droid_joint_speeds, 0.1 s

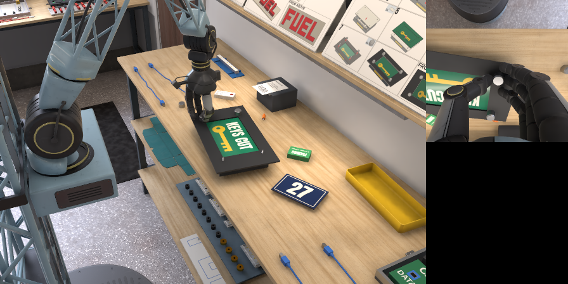R joints 5 26 34 126 -25 35 -44, 529 206 78, 0 0 -100, -1 100 0, 21, tips 0 -20 175, 30 13 176, 0 24 179, -30 13 176. Torso joints 487. Camera 98 -1019 869, 29 77 -57, 93 -37 -2

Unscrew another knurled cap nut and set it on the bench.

[0.38, 0.16, 0.48, -0.05, -0.34, 0.21, -1.58, 0.96, 0.000, 0.000, 0.000, 0.000, 0.000, 0.000, 0.000, 0.000, 0.000, 0.000, 0.000, 0.000, 0.000]
